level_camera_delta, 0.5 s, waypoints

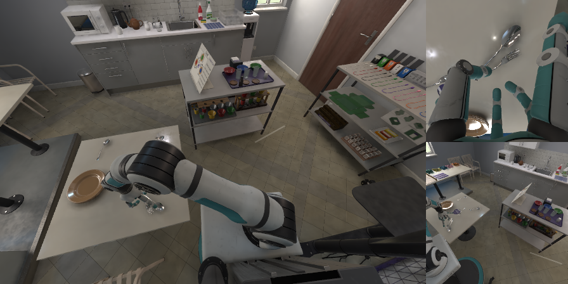R -404 820 218, 0 100 1, -71 1 -70, 36, tips 0 -29 144, 111 -36 131, 14 20 145, -15 20 145, -111 -36 131. Base. Head -5 54. Camera 946, 0 81 59, 100 0 0

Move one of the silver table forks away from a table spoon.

R493503496500500501507t500500502i501500499m503504502r497504502l499500499 E497499
